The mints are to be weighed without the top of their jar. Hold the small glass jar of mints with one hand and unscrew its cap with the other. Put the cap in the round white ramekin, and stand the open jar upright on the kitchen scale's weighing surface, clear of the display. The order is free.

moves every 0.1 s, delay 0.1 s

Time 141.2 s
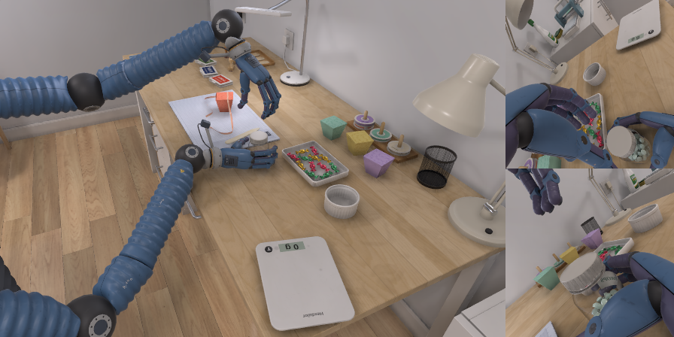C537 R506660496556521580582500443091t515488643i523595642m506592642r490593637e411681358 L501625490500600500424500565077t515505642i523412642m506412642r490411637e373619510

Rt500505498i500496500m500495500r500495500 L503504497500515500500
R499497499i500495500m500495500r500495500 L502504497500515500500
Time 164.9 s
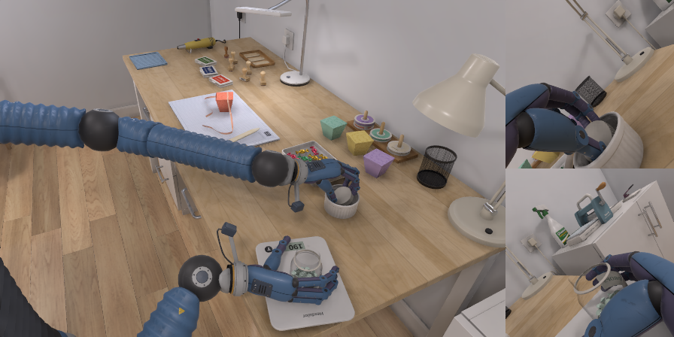C537 R530654379571521567569500428111t515477640i523602642m506602642r489603637e407686269 L559659433551585516419553475052t515492644i523426642m506424643r489431638e397627466

R499498501
R498498502t500502500
hold
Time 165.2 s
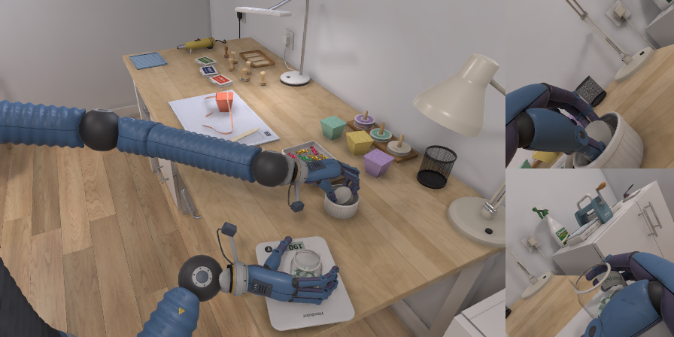C537 R530654379571521567569500428108t515479641i523602642m506602642r489603637e407686269 L559659433551585516419553475052t515492644i523426642m506424643r489431638e397627466

hold
hold
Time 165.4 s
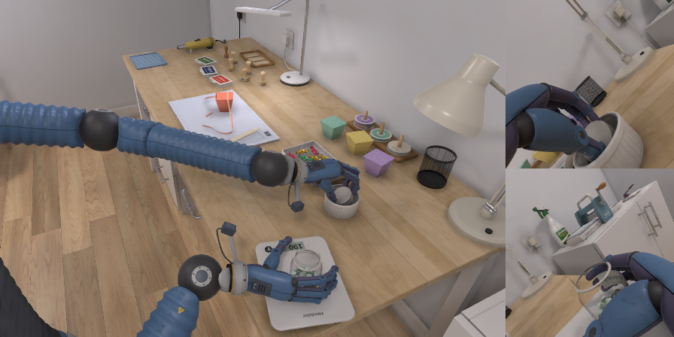C537 R530654379571521567569500428106t515481641i523602642m506602642r489603637e407687270 L559659433551585516419553475052t515492644i523426642m506424643r489431638e397627466

hold
R496497497 Lt501487501i499508498m500506498r501500500
R494497493 L499497501t501500500i500501500m500501500r500501500
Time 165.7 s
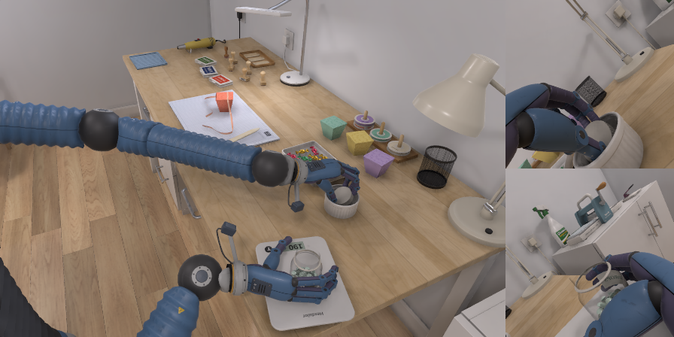C537 R530654379571521568569500428106t515481641i523602642m506602642r489603637e407687270 L559659433551585516419553475052t515492644i523426642m506424643r489431638e397627466

R493497492 L500497501t500501500i500499500m500499500r500499500
R493496492e497498491
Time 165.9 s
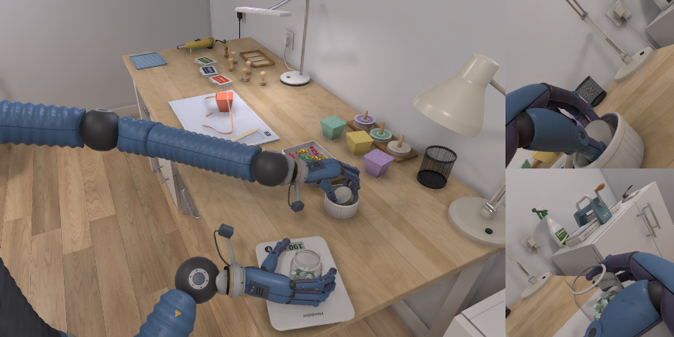C537 R529654377571521567569500428106t515481641i523602642m506602642r489603637e406687268 L559659433551585516419553475055t515493644i523424643m506423643r489431638e397627466

R491496490e496498489 L500497500t499500500i500499500m500499500r500498500e504495494
R489496487e493498487 L500495501t500501500e504491495
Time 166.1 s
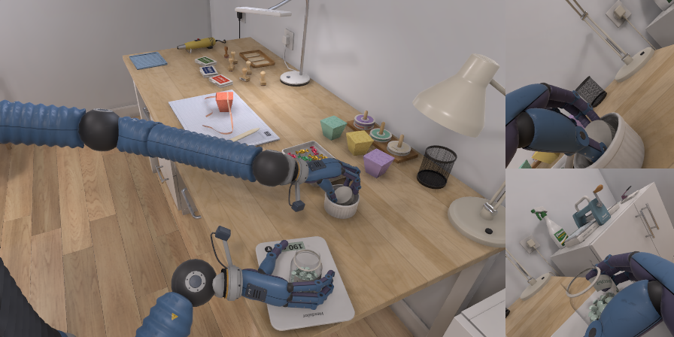C537 R527654375571521568569500428106t515481641i523602642m506602642r489603637e405686266 L559659433551585516419553475056t515494644i523424643m506422643r489430638e397626466

R485496483e490498482 L500490501t500504500i500497500m500496500r500496500e505486498
R480492479e488496477 L499482501t500504499i500496499e505485499
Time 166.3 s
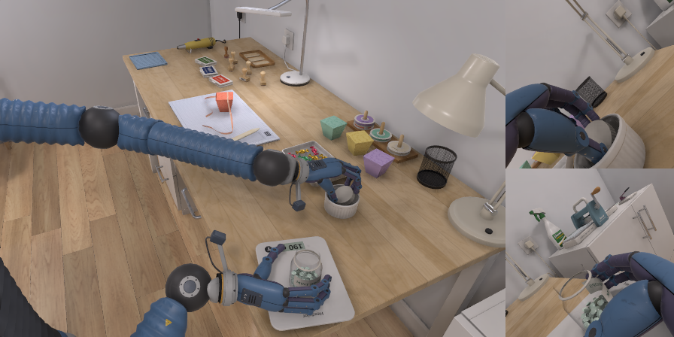C537 R525653372571521567569500428106t515481641i523602642m506602642r489603637e403686263 L560659433551585516419553475058t515495644i523423643m506421643r489429638e398624466

R476490476e486495472 L498474500i500497500m500498500r500496500
R474483474e487492470 L496467499t500501500m500501500r500495500
